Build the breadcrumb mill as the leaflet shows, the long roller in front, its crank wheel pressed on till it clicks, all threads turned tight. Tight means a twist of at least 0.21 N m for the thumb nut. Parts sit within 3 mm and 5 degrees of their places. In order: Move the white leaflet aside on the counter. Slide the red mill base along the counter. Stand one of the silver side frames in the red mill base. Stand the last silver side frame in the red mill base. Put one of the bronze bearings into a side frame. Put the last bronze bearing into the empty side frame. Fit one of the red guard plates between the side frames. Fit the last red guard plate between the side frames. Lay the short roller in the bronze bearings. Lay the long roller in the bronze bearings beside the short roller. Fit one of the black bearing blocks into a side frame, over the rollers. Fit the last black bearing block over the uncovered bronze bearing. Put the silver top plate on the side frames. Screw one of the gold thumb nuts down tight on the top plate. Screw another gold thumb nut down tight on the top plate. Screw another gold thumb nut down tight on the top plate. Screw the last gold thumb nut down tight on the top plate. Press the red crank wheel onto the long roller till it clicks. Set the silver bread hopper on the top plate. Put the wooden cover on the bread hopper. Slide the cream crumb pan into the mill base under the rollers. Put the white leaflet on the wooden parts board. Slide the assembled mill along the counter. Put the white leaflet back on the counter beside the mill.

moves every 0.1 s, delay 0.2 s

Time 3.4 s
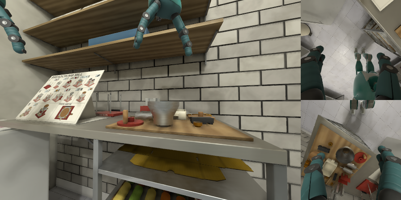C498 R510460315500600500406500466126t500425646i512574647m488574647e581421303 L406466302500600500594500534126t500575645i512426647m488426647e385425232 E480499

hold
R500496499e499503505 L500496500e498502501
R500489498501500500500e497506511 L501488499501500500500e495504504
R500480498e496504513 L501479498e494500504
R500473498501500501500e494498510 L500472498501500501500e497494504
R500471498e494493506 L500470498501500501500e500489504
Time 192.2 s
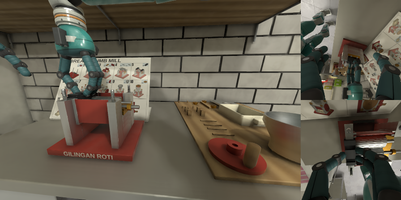C514 R453505319499600498600500490021t500479645i512518646m488518646e524454299 L418495306542590509479500598105t500562646i512440647m488439647e381469231 E480514

R507478502499505505500 Lt500494500i500512500m500511500
R515479503497510511500 Lt500493500i500512500m500511500
R522484505494514517500 Lt500493500i500512500m500511500
R525489506492516520500 L502500501t500492500i500512500m500511500
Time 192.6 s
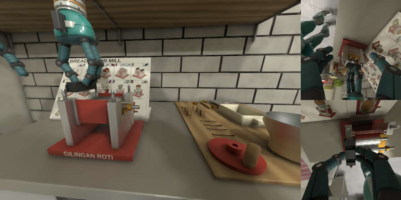C514 R456496320491600497598508483021t500479645i512518646m488518646e532450302 L418495306542590509479500598084t500554646i512454647m488452647e382469231 E480514

R525492507491517520500 L509498503500500499500t500492500i500512500m500512500
R524494506489517520500 L517496506501500497500t500491500i500505500m500512500
R523495505487516520500 L526495509502500492500t500491500i500505500m500505500
R522496505486516520500 L534494512503501485500t500491500i500504500m500504500
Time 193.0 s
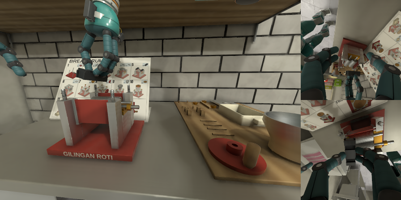C514 R466492323461592491585532457021t500479645i512518646m488518646e558455308 L421494307543590510479500598062t500545646i512466647m488466647e382469233 E480514

R521497505485515520500 L539494513504501479500t500493500i500501500
R521497505484514519500 L541494514505500474500t500497499i500504499m500505499
R521497505483513519500 L540495514506500472500t500497500i500501500m500502500
R520496505482512519500 L539495514506501471500t500498500i500502500m500502500
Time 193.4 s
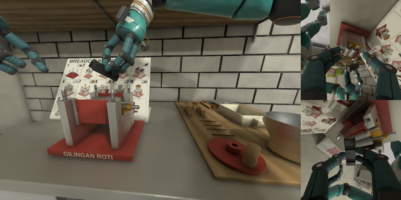C514 R474490325434573485561541432021t500479645i512518646m488518646e580465308 L438491312567573514480500598050t500536646i512469647m488470647e385477236 E480514

R520497505481511519500 L540496514506501471500t500493499i500504499m500504499
R521497505481510519500 L540496514506500470500t500499500i500501500m500500499
R522497505480508519500 L541495514506500471500t500498500i500499500m500498500
R521496505480506519500 L541495514506500473500
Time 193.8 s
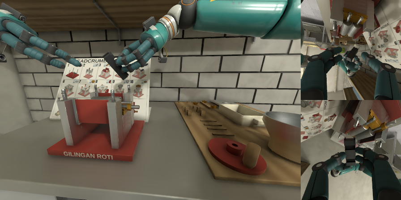C514 R482488327416550482540536415021t500479645i512518646m488518646e597476302 L454489318589542517481501598043t500532645i512472646m488473646e390493239 E480514

R521496505480505518500 L537496513505500478500t500499500
R522496505480504517500 L531497511503500484500
R521496505482503515500 L524497508502500489500
R518497505486501512500 L516499505502500493500
